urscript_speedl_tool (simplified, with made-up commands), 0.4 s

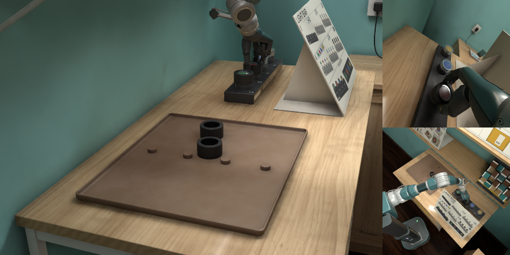R 182 416 1465, 0 100 0, 59 0 81, 51, tips 10 12 124, 25 78 126, 6 78 125, -10 42 56, -22 41 51. Base. Camera 494, -1 39 92, 100 3 0

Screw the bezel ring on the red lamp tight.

speedl(in_tool([0.000, 0.000, 0.000, 0.00, 0.00, 0.00]), a=5)
rq_move(100)
set_thumb([-0.017, -0.034, 0.001])
set_index([0.004, 0.019, 0.002])
set_middle([0.001, 0.022, 0.003])
set_ring([0.000, 0.000, 0.000])
set_little([-0.001, -0.002, 0.000])
set_base([0.000, 0.000, 0.000])
